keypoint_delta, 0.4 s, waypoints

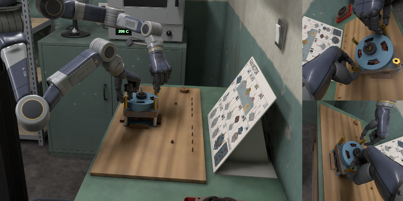R -87 515 1231, 0 100 -1, 67 1 74, 9, tips 15 30 124, 15 64 126, 7 44 67, -10 40 60, -22 40 54. L 29 515 1338, 0 100 1, -31 -1 95, 8, tips 15 -31 124, 15 -63 126, 6 -45 63, -10 -43 56, -22 -42 51. Base. Camera 643, 1 39 92, 100 -2 0

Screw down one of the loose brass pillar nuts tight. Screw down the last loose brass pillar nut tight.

R500499500520500499484499503t500505500i501495500m499499507r500500506l500500506 L498500499490501485511501512t500497500i501505500m500502511r501502510l501503509 B500500500
